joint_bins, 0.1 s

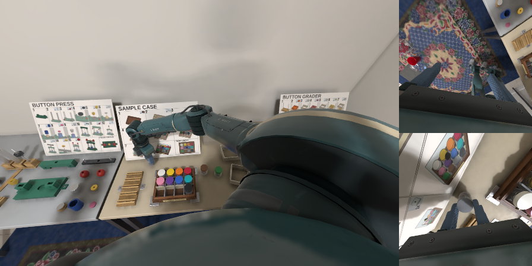R joints 69 19 -92 51 -100 71 -60, 572 -167 827, -1 0 -100, -100 -8 1, 34. L joints -26 115 32 117 111 -83 38, 373 338 1128, 0 0 -100, 0 -100 0, 110. Torso joints 472. Base. Head -45 43. Camera 88 -58 1405, 52 -52 -68, -71 -71 0

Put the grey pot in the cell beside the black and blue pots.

132 132 129 137 129 132 132 0 128 128 128 128 128 128 128 255 128 128 128 128 128 128
